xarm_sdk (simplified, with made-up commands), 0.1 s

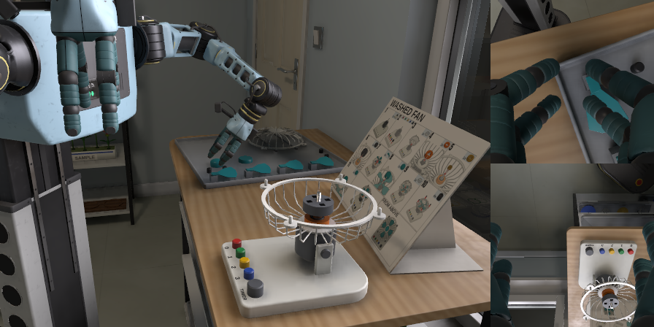R 342 -290 371, 0 0 -100, -57 82 0, 112, tips 19 -66 131, 19 66 131, -19 66 131, -19 -66 131. L 218 342 95, -55 -20 -81, -32 95 -1, 20, tips 18 18 131, 19 -18 131, -19 -18 131, -19 18 131. Base. Camera 673 -687 483, -32 88 -34, 94 34 1
right.set_servo_cartesian([342.1, -290.2, 370.8, 179.7, 0.0, -145.2])
right.set_gripper_position(850)
right.move_thumb(18.6, -65.9, 131.1)
right.move_index(18.6, 65.7, 131.2)
right.move_middle(-18.6, 65.7, 131.2)
right.move_ring(-18.6, -65.7, 131.2)
left.set_servo_cartesian([218.3, 341.5, 94.6, -179.3, -36.0, -161.8])
left.set_gripper_position(153)
left.move_thumb(18.5, 18.2, 130.8)
left.move_index(18.6, -18.1, 131.0)
left.move_middle(-18.6, -18.2, 131.2)
left.move_ring(-18.6, 18.0, 131.0)
base.move(0.0, 0.0, 0.0)

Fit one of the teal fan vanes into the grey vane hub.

right.set_servo_cartesian([342.0, -290.1, 370.9, 179.8, -0.1, -145.2])
left.set_servo_cartesian([196.4, 361.3, 70.0, -180.0, -38.4, -142.6])
left.set_gripper_position(155)
left.move_thumb(18.5, 18.3, 130.8)
left.move_index(18.6, -18.3, 131.0)
left.move_middle(-18.6, -18.5, 131.2)
left.move_ring(-18.6, 18.3, 131.1)
